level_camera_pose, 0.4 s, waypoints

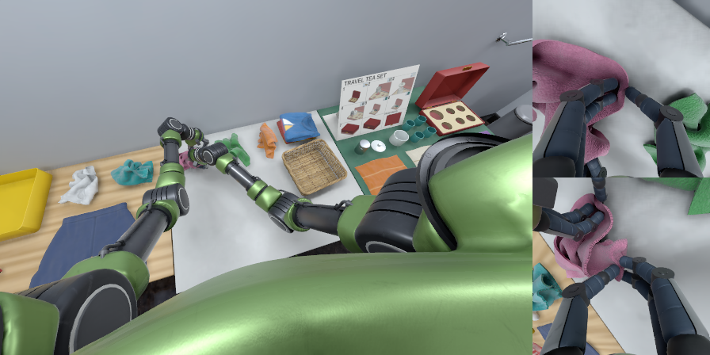R -319 763 441, -28 93 22, 93 32 -19, 0, tips 0 -11 145, 12 6 147, -12 4 147. L -346 803 546, -6 100 3, 78 3 62, 11, tips 0 14 145, 12 -13 147, -12 -14 146. Base. Camera 1602, 0 90 44, 100 0 0
R420691360472593522593532481000t500500500i500500500m500500500 L414701386494600503578503562011t500500500i500500500m500500500 B500500500

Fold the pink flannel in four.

Rt500528483i500477487m500476487 L413701385494600503578503562000t500492500i500509500m500506501
